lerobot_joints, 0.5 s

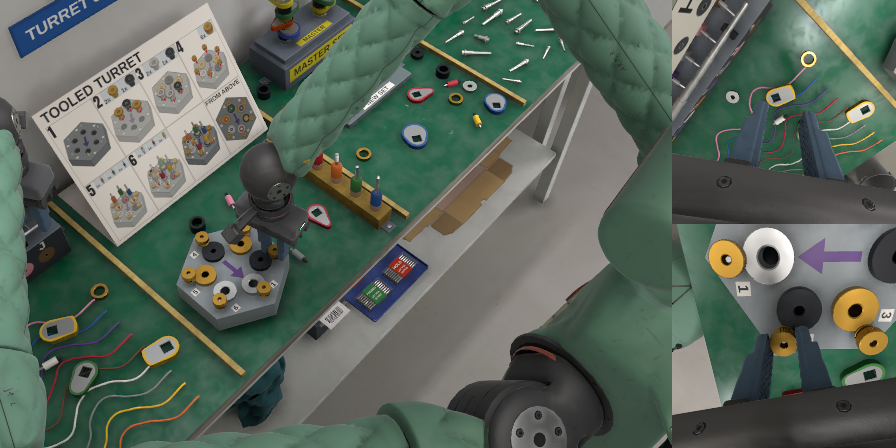R joints 138 -10 -133 107 -38 41 143, 584 213 82, 0 0 -100, 94 33 0, 22. L joints 121 62 -114 93 104 -93 -27, 785 512 231, 0 0 -100, -82 -57 0, 29. Torso joints 450. Base. Camera -23 643 1198, 42 -40 -82, -67 -74 2
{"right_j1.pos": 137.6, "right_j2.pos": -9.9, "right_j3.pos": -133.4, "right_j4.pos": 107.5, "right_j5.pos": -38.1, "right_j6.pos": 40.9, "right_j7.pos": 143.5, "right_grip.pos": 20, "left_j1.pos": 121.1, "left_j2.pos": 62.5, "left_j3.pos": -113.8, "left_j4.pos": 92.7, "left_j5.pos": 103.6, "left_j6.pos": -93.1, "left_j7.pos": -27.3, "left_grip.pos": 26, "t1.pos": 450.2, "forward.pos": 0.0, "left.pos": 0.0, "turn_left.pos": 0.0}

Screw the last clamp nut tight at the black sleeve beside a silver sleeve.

{"right_j1.pos": 137.5, "right_j2.pos": -9.9, "right_j3.pos": -133.3, "right_j4.pos": 107.4, "right_j5.pos": -38.2, "right_j6.pos": 41.1, "right_j7.pos": 143.1, "right_grip.pos": 30, "left_j1.pos": 121.1, "left_j2.pos": 62.5, "left_j3.pos": -113.8, "left_j4.pos": 92.8, "left_j5.pos": 103.6, "left_j6.pos": -93.1, "left_j7.pos": -27.3, "left_grip.pos": 26, "t1.pos": 450.2, "forward.pos": 0.0, "left.pos": 0.0, "turn_left.pos": 0.0}
